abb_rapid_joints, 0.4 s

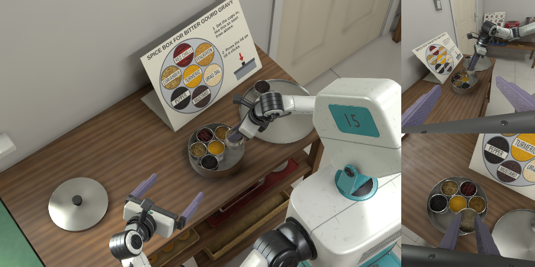R joints 61 12 -62 96 -135 92 39, 525 27 123, 37 20 -91, 49 -87 0, 30. L joints -24 60 56 117 125 -83 139, 365 332 322, 45 -77 -44, -85 -52 4, 128. Torso joints 333. Base. Camera -332 661 1785, 46 -27 -84, -54 -84 -2
T_ROB_R: MoveAbsJ [61.1,12.0,-62.3,95.8,-134.6,92.4,38.7], vmax, fine, tool0;
T_ROB_R: g_MoveTo 29.6;
T_ROB_L: MoveAbsJ [-23.5,59.8,56.1,116.9,124.6,-83.5,139.4], vmax, fine, tool0;
T_ROB_L: g_MoveTo 128.0;
Set_torso [332.8];
Set_base [0.0,0.0,0.0];

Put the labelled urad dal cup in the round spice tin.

T_ROB_R: MoveAbsJ [58.7,12.7,-64.1,95.0,-136.6,89.1,38.5], vmax, fine, tool0;
T_ROB_R: g_MoveTo 31.1;
Set_base [-0.1,0.0,0.0];
